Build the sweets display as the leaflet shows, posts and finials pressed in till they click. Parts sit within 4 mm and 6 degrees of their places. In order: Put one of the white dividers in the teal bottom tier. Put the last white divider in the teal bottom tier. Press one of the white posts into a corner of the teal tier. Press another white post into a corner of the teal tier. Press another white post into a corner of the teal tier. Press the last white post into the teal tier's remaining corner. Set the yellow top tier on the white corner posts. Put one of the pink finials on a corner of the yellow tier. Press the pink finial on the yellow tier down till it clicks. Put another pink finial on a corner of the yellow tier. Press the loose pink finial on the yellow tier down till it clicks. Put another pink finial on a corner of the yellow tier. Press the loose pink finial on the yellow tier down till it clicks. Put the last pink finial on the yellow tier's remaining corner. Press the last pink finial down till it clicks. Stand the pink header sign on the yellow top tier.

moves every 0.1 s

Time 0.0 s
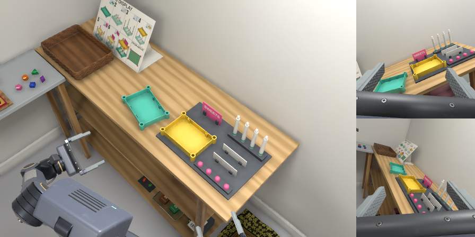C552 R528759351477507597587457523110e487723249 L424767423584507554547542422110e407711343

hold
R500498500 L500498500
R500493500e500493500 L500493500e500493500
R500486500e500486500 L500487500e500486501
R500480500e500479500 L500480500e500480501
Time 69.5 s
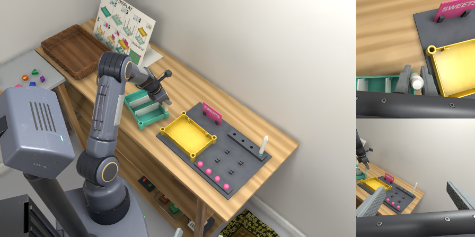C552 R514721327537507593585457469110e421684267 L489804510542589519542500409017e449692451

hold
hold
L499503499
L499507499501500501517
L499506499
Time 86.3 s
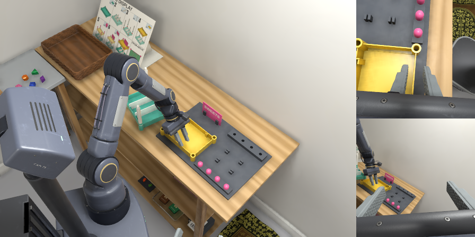C552 R514721327537507593585457469110e421684267 L507812457535587465428501430026e454694451

L504508497
hold
hold
hold
hold
L497509502
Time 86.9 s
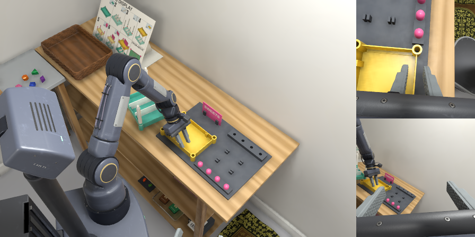C552 R514721327537507593585457469110e421684267 L507813456535587465428501430026e455695452

L494518504499500500500
L494523504499500501500
L496523503
L498521501
L499519500
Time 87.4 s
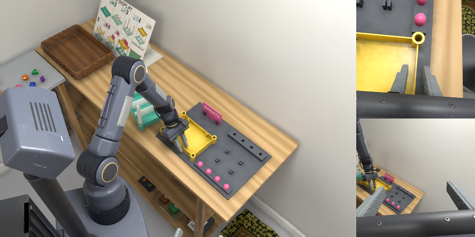C552 R514721327537507593585457469110e421684267 L505825458534587464428500430026e458703457

L500511499
hold
hold
L499499499500500500474
hold
hold
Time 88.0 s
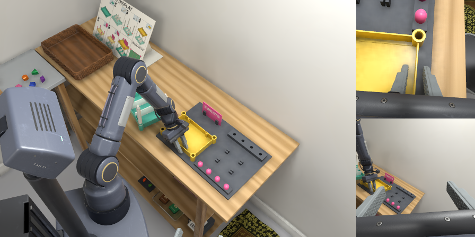C552 R514721327537507593585457469110e421684267 L506827458534587464428500430019e459705459

hold
hold
hold
L499497500
L499487500
L499475500
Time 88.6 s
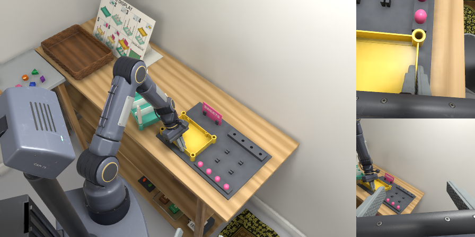C552 R514721327537507593585457469110e421684267 L505825458534587464428499430003e458704458

L499460500500501499500
L497451501500502500500
L495445504500503500500
L493444506501504500500
L491444509500504500500
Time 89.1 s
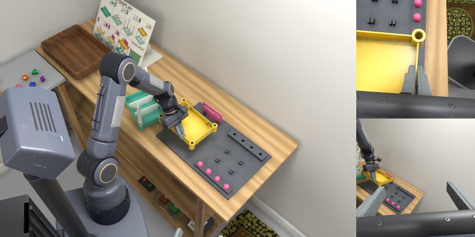C552 R514721327537507593585457469110e421684267 L504804459533587463426499432003e450689446

L487444512500504500500
L482452518500504499500
L477462524500504499500
L471473533500504500500
L468482539500503500500
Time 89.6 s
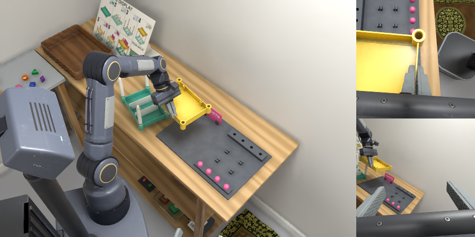C552 R514721327537507593585457469110e421684267 L494779470531586460421500438003e441683440

L465490543500503500500
L464494544501504500500
L464497544501504500500
L464499544501503500500
L462500544500503500500
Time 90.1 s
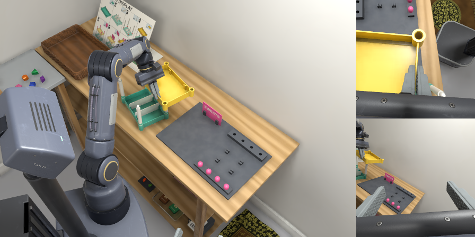C552 R514721327537507593585457469110e421684267 L476776493528586458417500444003e442690450

L462500543500503500500
L463502539501504500500
L465503534501504500500
L470505524
L478506514501502500500
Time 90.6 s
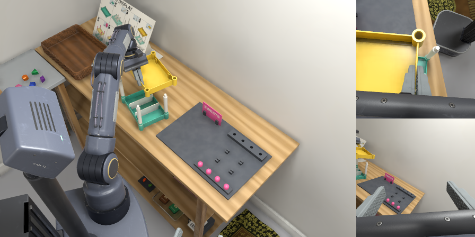C552 R514720327537507593585457469110e421684267 L459777511526586456414499448003e440703463

L484507504
L488507498
L492507495
L495505495
hold
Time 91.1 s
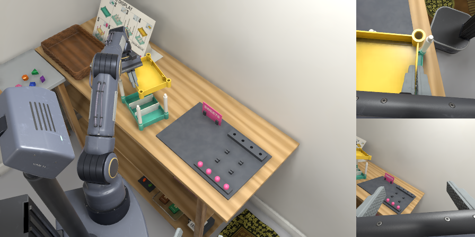C552 R514721327537507593585457469110e421684267 L452781512525587457414499450003e439705464

L499499498
hold
hold
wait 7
L496501491500500499500
L493503482501500498500
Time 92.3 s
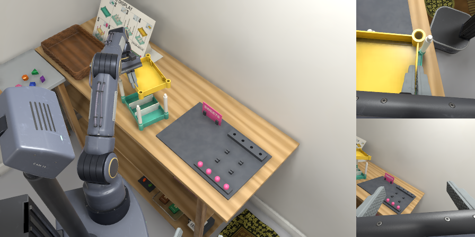C552 R514721327537507593585457469110e421684267 L451782511525586456414500450003e438704463

L491504478
L492503480
L495505488500500499500
L498507494
L499508498
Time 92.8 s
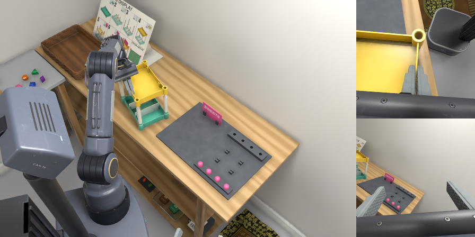C552 R514721327537507593585457469110e421684267 L448785503527586457414502450003e436699459

L500507499
hold
hold
hold
L499504499
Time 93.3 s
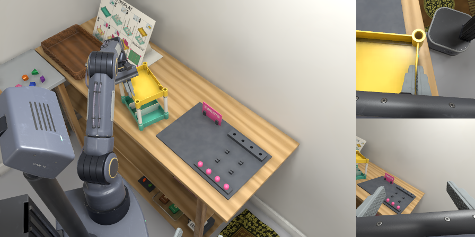C552 R514720327537507593585457469110e421684267 L448787503527586457414502450003e437699460

L499508499500500500523
L500507499
hold
hold
hold
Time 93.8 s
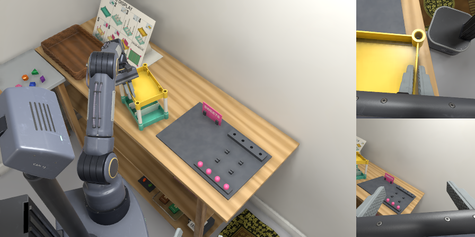C552 R514720327537507593585457469110e421684267 L448790504526586457414501450008e437701461

hold
L500497498
L502487495
L505475491
L509468487
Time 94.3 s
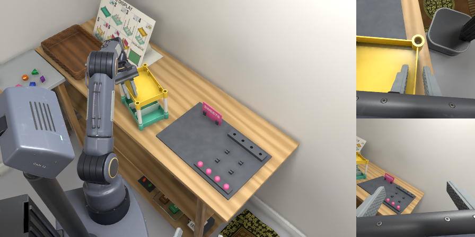C552 R514720327537507593585457469110e421684267 L449785502527586457414502450026e437698458

L514469483501498500512
L525477476501494501500
L535487470501491501500
L542498466500490501500
L544507465500490501500
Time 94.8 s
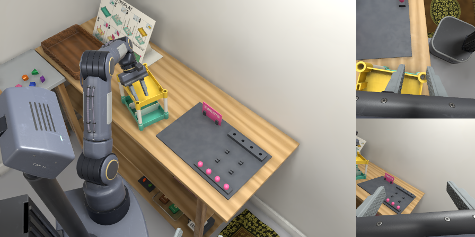C552 R514721327537507593585457469110e421684267 L463776489530587461420501440038e436686445

L544514466501490501500
L544517466501490501500
L543520465501490501500
L540520466501490501500
L539521466501490500500
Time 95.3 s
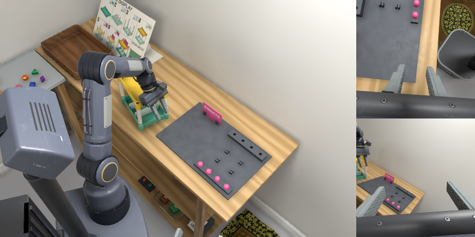C552 R514721327537507593585457469110e421684267 L485786472534588468432500427038e438682439

L539521465501490500500
L539523464501490501500
L539523463501490501500
L537524464500490501500e518507505
L535525465500490501500
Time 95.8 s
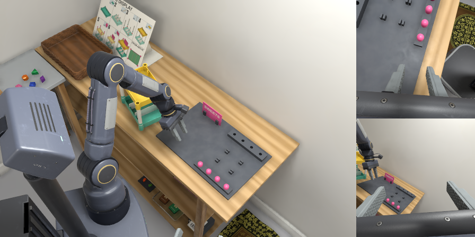C552 R514721327537507593585457469110e421684267 L506798454538589476446500416038e446683439

L531526469501490501500
L527526472501491501500
L519525480500494500500
L513522487500497500500
L507515494
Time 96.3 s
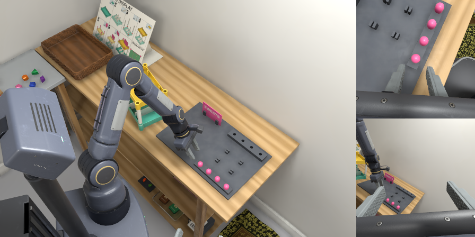C552 R514721327537507593585457469110e421684267 L518811442539590481457499410038e459690443

L503509497
L500504500
hold
hold
hold
L505506496
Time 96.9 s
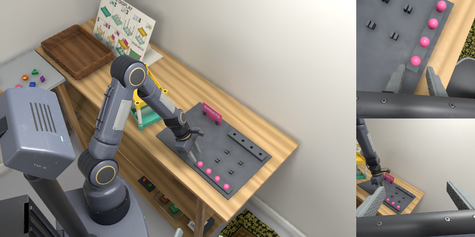C552 R514721327537507593585457469110e421684267 L519814441539590481457500410038e460691445

L510512494500500499500
L513518493
L511519495
L507519495
L503516497
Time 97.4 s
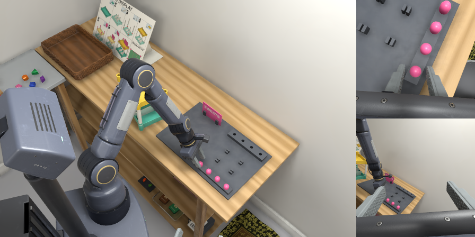C552 R514721327537507593585457469110e421684267 L524822438540590481457500410038e467699449

L501510499
hold
hold
L500499499500500500462
hold
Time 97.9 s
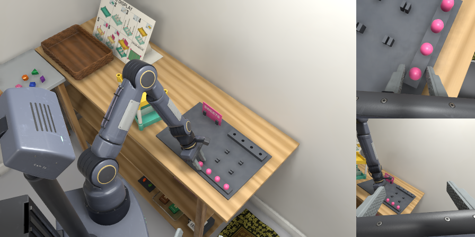C552 R514721327537507593585457469110e421684267 L525825438540590481457500410036e468702451

hold
L499499500
hold
hold
L499497499
L499488499
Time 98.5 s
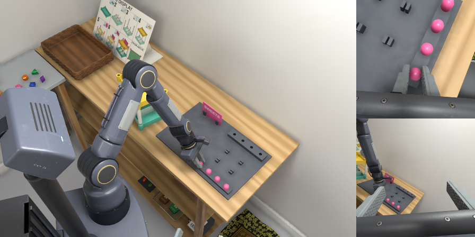C552 R514721327537507593585457469110e421684267 L525825438540590481457500410021e468701451

L499477501500499499500
L495467508500497500500
L490462516500495500500
L485462526500492500500
L480464536500489500500
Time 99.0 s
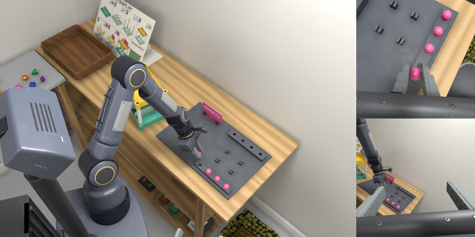C552 R514721327537507593585457469110e421684267 L521809444541590484464500407021e460689441

L477468541500487500500
L475470543500487500500
L473472543500487500500
L473474543500488501500
L473474543500488501500
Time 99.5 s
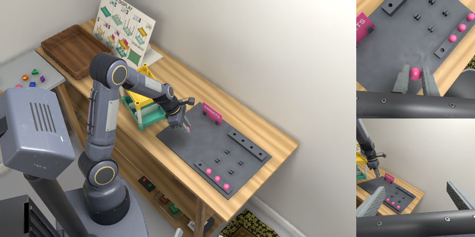C552 R514721327537507593585457469110e421684267 L509794466544590493485500401021e446681436

L472475542500488500500
L471476541501488500500
L470475543501488500500
L470476543500488500500
L469477542500488500500
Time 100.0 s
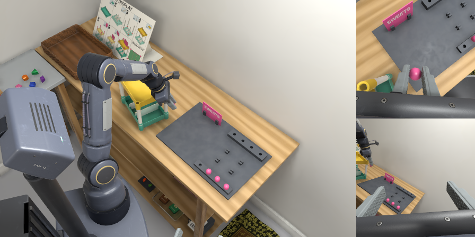C552 R514721327537507593585457469110e421684267 L494781488544590503507500400021e439679434

L469479541500488500500
L468480541500488500500
L467484543500488500500
L467487543500488500500
L465490545500488500500
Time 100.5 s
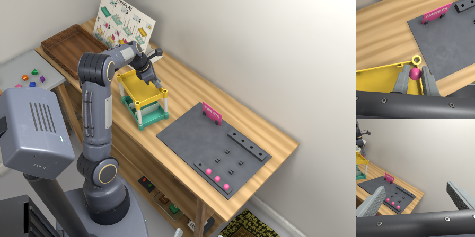C552 R514721327537507593585457469110e421684267 L479773508543590511526499403021e439680437

L465493544500488500500
L464495544501488500500
L465496544501487500500
L468498542500487500500
L472500539500488500500
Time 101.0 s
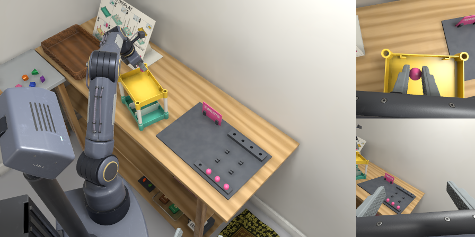C552 R514720327537507593585457469110e421684267 L459770533539590521548499413021e442689448

L480503532501491500500
L487505524501494501500
L495507517500496501500
L501507513
L504506508
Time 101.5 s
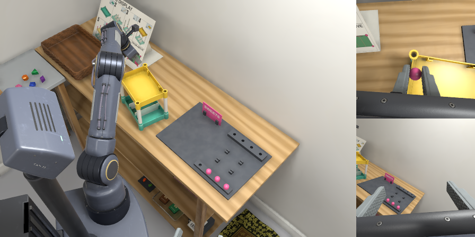C552 R514720327537507593585457469110e421684267 L453773546536590524557499418021e443698457

L504505504501500499500
hold
hold
hold
hold
L500499499
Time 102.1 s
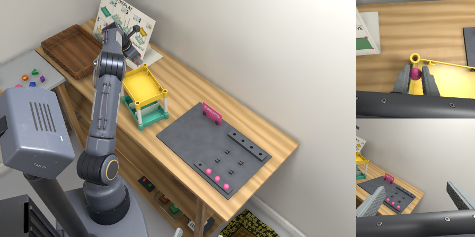C552 R514721327537507593585457469110e421684267 L455774547537590525557499418021e444699458

L504500502
L511503507
L515506510
L515509510
L511510507
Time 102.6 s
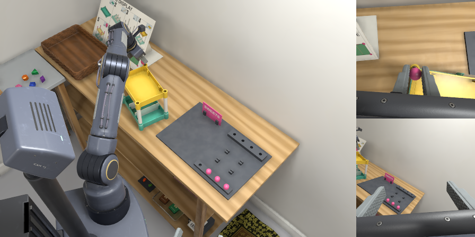C552 R514721327537507593585457469110e421684267 L460778551536590525557499418021e446703461

L505511503
L501511500
L500511499
L500511500
L501512500
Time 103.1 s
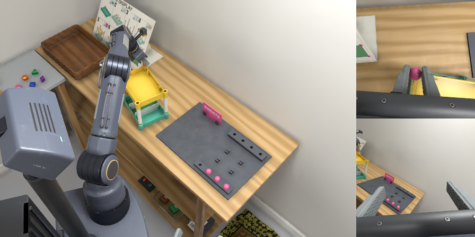C552 R514720326537507593585457469110e421684267 L461782552537589526557500418021e447706463

L501514500
L501514499
L500510499
L500504498
L499498498
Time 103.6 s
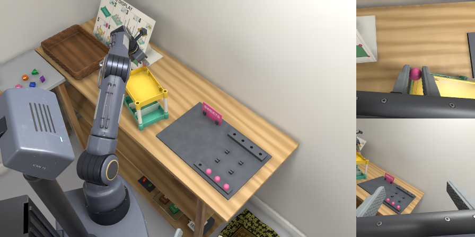C552 R514721327537507593585457469110e421684267 L461782552537589526558500418021e447706463

L499494498499500501500
L499492499
hold
hold
hold
L500497499
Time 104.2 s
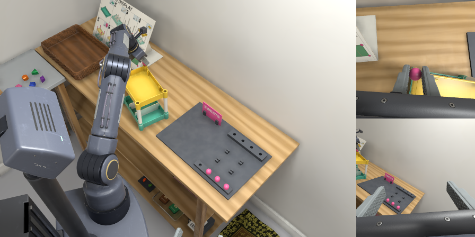C552 R514720327537507593585457469110e421684267 L461780552536590525558500418021e447705463

L500495498
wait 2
L500499499
hold
L500498499
L499492499
